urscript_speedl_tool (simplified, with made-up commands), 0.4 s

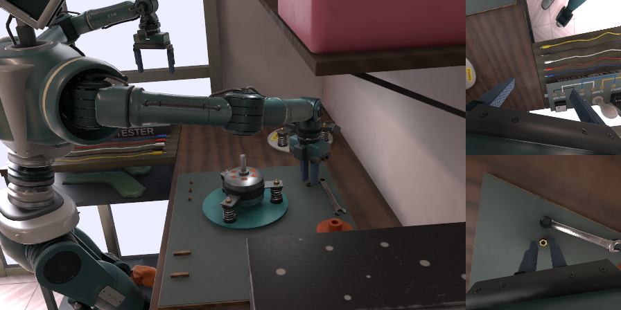R 178 619 1095, 2 100 -1, 61 -2 -79, 24. L -283 372 1462, 0 100 0, -93 0 36, 110. Base. Camera 1455, -3 44 90, 100 6 0

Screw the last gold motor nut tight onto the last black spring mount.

right: speedl(in_tool([-0.001, 0.001, 0.025, 0.00, 0.00, 0.00]), a=5)
right: rq_move(200)
left: speedl(in_tool([0.000, 0.000, 0.000, 0.00, 0.00, 0.00]), a=5)
left: rq_move(0)
set_base([0.000, 0.000, 0.000])
